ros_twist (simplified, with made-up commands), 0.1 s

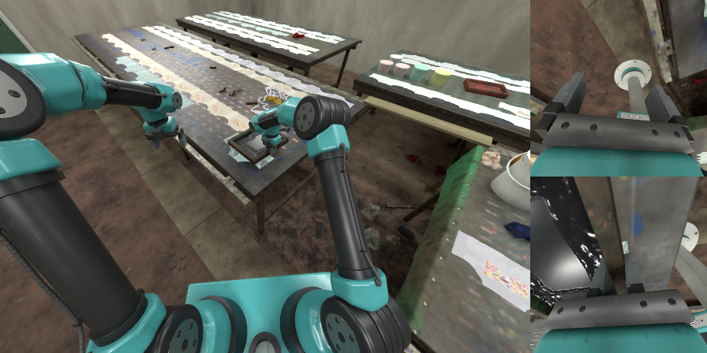R 746 -91 845, -1 0 -100, -77 -63 1, 21. L 608 324 1033, 0 0 -100, 0 -100 0, 94. Camera 46 -6 1495, 62 -5 -78, -8 -100 0

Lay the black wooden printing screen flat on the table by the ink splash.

right_twist: {linear: {x: 0.065, y: -0.216, z: 0.001}, angular: {x: 0.00, y: 0.00, z: 0.00}}
right_gripper: {position: 0.000}
left_twist: {linear: {x: 0.000, y: -0.001, z: 0.000}, angular: {x: 0.00, y: 0.00, z: 0.00}}
left_gripper: {position: 0.094}
